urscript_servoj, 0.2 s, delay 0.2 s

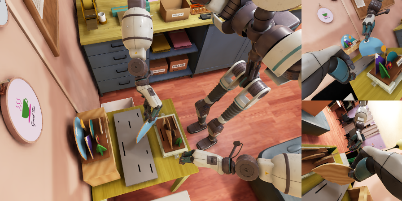R joints 135 29 -136 110 22 13 36, 646 74 195, 39 36 -85, -36 91 21, 0, tips 21 49 153, 25 69 155, 9 55 79. L joints 73 92 -80 128 19 -5 62, 557 318 147, 35 -32 -88, -77 44 -46, 13, tips 21 -41 153, 30 -74 155, 6 -75 154. Torso joints 502. Base. Camera 818 464 1039, -23 -48 -85, -91 41 1
servoj([2.3512, 0.5075, -2.3656, 1.9161, 0.3889, 0.2354, 0.6220]) # right
rq_move(255) # right
set_thumb([0.021, 0.049, 0.153]) # right
set_index([0.025, 0.069, 0.155]) # right
set_middle([0.009, 0.055, 0.079]) # right
servoj([1.2679, 1.6034, -1.4044, 2.2396, 0.3247, -0.0950, 1.0794]) # left
rq_move(228) # left
set_thumb([0.021, -0.041, 0.153]) # left
set_index([0.030, -0.074, 0.155]) # left
set_middle([0.006, -0.075, 0.154]) # left
set_torso([0.502])
set_base([0.000, 0.000, 0.0000])

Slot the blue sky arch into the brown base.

servoj([2.3019, 0.3808, -2.3332, 1.7145, 0.0565, 0.7830, 0.6621]) # right
set_thumb([0.022, 0.060, 0.150]) # right
set_index([0.026, 0.058, 0.151]) # right
servoj([1.2669, 1.6040, -1.4019, 2.2406, 0.3320, -0.0957, 1.0727]) # left
rq_move(227) # left
set_middle([0.006, -0.074, 0.154]) # left
set_base([0.000, 0.000, 0.0001])
